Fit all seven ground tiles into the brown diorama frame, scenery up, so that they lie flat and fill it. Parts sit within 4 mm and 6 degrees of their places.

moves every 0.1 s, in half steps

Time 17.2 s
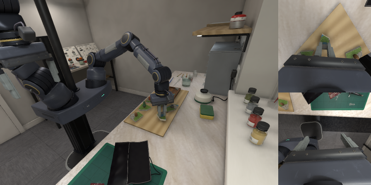C528 R417536336500600500457500410110e347471371 L523609384500600500402500480016e486517445

L513474567500418500500
L515474569500416500500
L515474569500416500500
L515476567500418500500
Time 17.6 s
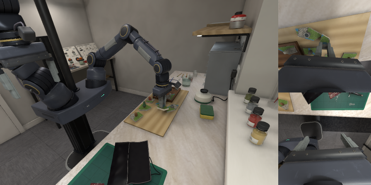C528 R417536336500600500457500410110e347471371 L526603398500600500432500427016e485507453

L515480567500416500500
L515486567500416500500
L513492567500418502500
L515496567500416502500
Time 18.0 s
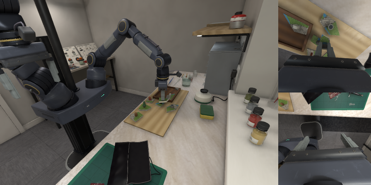C528 R417536336500600500457500410110e347471371 L529600412500600500488500401016e482500459

L515500567500418500500
L515502567502418500500
L515508567502418500500
L513514565500420500500
